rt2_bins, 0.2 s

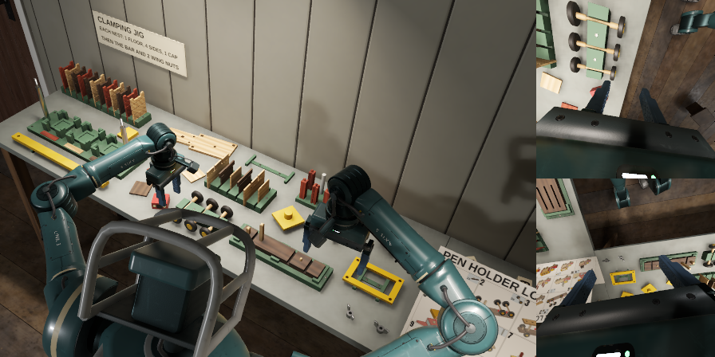R 352 -189 1150, 0 1 -100, 10 100 1, 110. L 531 322 962, 0 -1 -100, -98 18 0, 52. Base. Camera -320 -273 1983, 69 24 -68, 37 -93 4

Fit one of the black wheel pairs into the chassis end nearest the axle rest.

0 129 91 128 128 128 122 0 149 138 100 128 129 128 202 128 128 128
